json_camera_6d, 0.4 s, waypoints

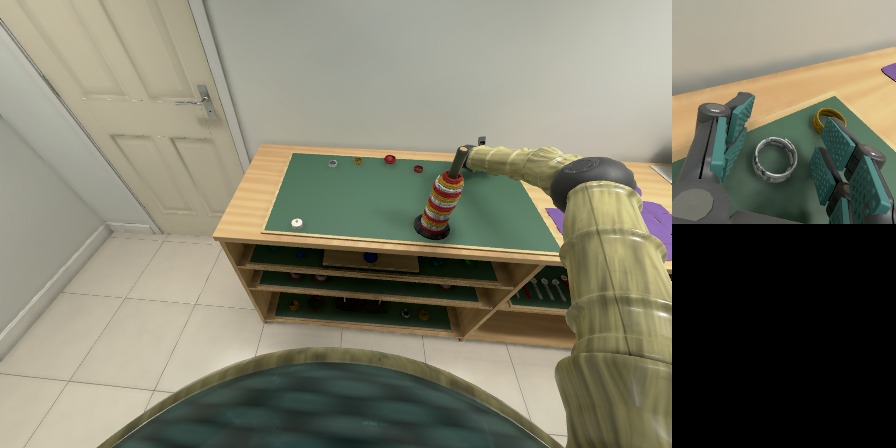R 632 -266 1106, 67 -11 73, 64 57 -51, 63. Base. Camera 687, 0 -67 -74
{"arm": {"position": [0.632, -0.266, 1.106], "rotation": [0.365, -0.814, -0.452, 0.644, 0.572, -0.508], "gripper": 0.063}, "base": [0.000, 0.000, 0.000]}

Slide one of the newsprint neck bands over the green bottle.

{"arm": {"position": [0.631, -0.267, 1.106], "rotation": [0.365, -0.813, -0.453, 0.645, 0.572, -0.507], "gripper": 0.038}, "base": [0.000, 0.000, 0.000]}
